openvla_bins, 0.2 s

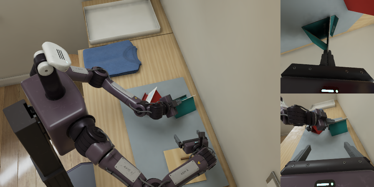R 232 205 1584, -27 -39 88, 96 -16 22, 110. L 210 48 1761, 63 -20 75, -40 -91 9, 1. Base. Camera 1544, -4 -61 -79

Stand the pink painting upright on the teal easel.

128 128 128 128 128 128 255 128 129 129 128 128 128 51 128 128 128
